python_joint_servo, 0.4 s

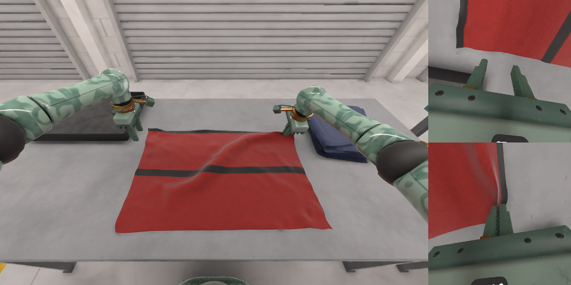R joints 72 30 -65 51 85 -84 -48, 660 -313 840, 24 0 -97, 97 1 24, 3. L joints 87 33 -89 56 114 -97 -37, 612 298 883, -1 1 -100, -100 0 1, 45. Torso joints 317. Base. Head 0 49. Camera 152 -1 1351, 66 0 -75, 0 -100 0
right.servo_j([1.251, 0.518, -1.132, 0.889, 1.488, -1.467, -0.838])
right.gripper.move(0.003)
left.servo_j([1.511, 0.570, -1.559, 0.982, 1.995, -1.690, -0.641])
left.gripper.move(0.045)
torso.move(0.317)
base.move(0.000, 0.000, 0.000)
head.move(-0.002, 0.850)

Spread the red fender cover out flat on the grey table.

right.servo_j([1.200, 0.617, -1.142, 1.115, 1.491, -1.511, -0.700])
right.gripper.move(0.005)
left.servo_j([1.510, 0.570, -1.559, 0.979, 1.994, -1.690, -0.643])
base.move(0.025, -0.007, 0.000)
head.move(-0.005, 0.850)
